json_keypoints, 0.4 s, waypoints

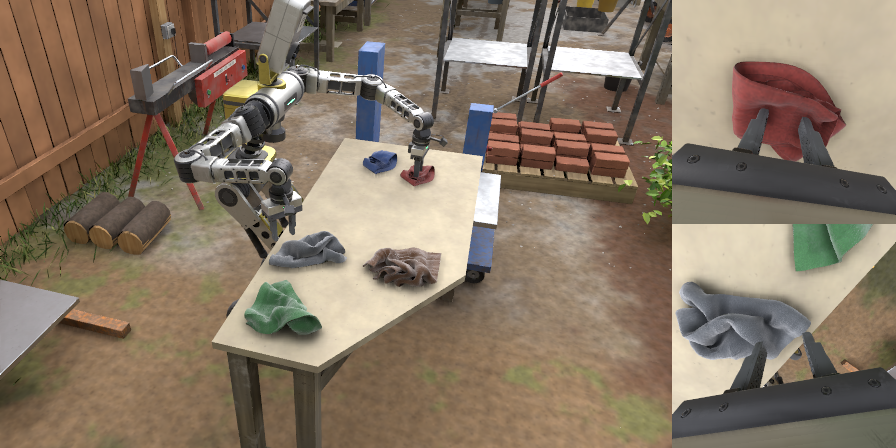R 287 -522 874, 0 0 -100, -63 -78 0, 47. L 576 157 787, 0 0 -100, -8 -100 0, 40. Base. Camera 831 -1738 1803, -25 79 -56, 95 30 1
{"right": {"points": [286.8, -522.5, 993.8, 308.4, -495.8, 873.9, 265.9, -548.3, 873.6]}, "left": {"points": [575.6, 157.2, 907.3, 573.5, 127.1, 787.3, 578.3, 187.2, 787.3]}, "base": [0.0, 0.0, 0.000]}

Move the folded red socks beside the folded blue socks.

{"right": {"points": [269.4, -537.9, 975.2, 291.1, -511.9, 855.2, 247.4, -563.3, 855.1]}, "left": {"points": [573.5, 229.9, 903.9, 571.1, 200.0, 783.9, 575.8, 260.1, 784.0]}}
